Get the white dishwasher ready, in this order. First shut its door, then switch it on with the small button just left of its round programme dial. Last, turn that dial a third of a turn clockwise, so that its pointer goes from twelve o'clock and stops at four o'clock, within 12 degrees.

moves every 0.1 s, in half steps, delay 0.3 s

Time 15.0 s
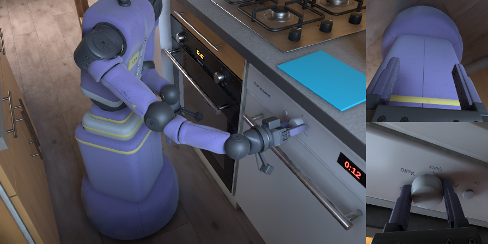C541 R571655424590501543459526587039e478650430 L483719484500600500466500406068e456676532

hold
hold
R496492500500502498510
hold
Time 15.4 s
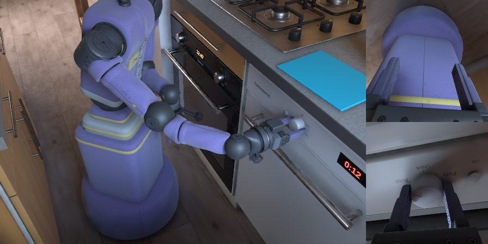C541 R571655424590501543457495590039e478650429 L484719484500600500466500406068e456676532

hold
hold
R492498501500502500519
R473498491e476516484
R450498481
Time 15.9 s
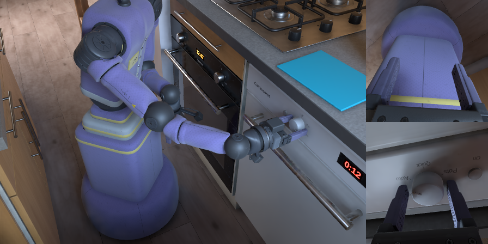C541 R571654424591500542458495591049e478649429 L483719484500600500466500406068e456676532

R435498474
R429496473
R429496473
R433496472
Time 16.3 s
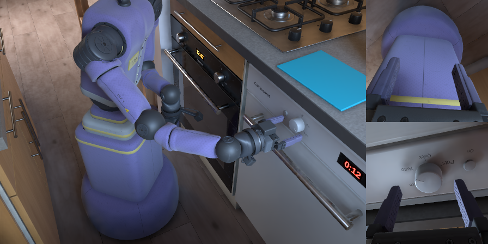C541 R562654419591501542459495591068e468656425 L483719484500600500466500406068e456676532

R441496474
R450496479498498500500
R471498491
R490498499
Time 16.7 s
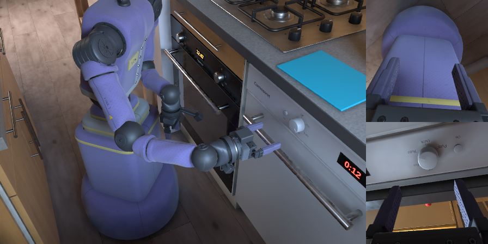C541 R548654413591501541459495591068e456660421 L483719484500600500466500406068e456676532

hold
hold
hold
hold
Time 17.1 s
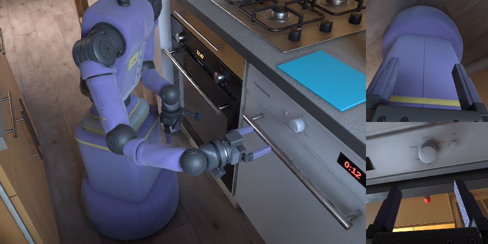C541 R544654411591501542458495591068e453660419 L484719484500600500466500406068e456676532

hold
hold
hold
hold
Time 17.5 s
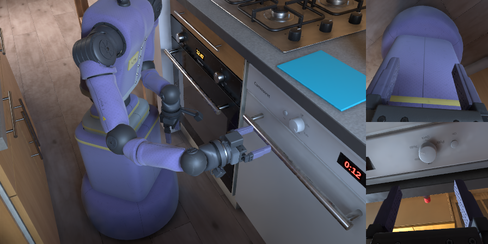C541 R544654411591501542458495591068e453660419 L483719484500600500466500406068e456676532

hold
hold
hold
hold
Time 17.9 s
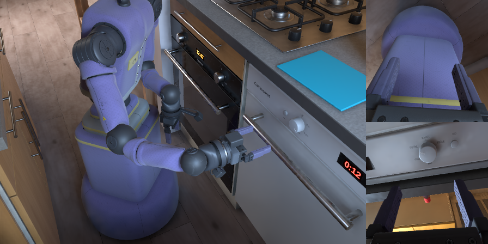C541 R544654411591501542458495591068e453660419 L483719484500600500466500406068e456676532

done
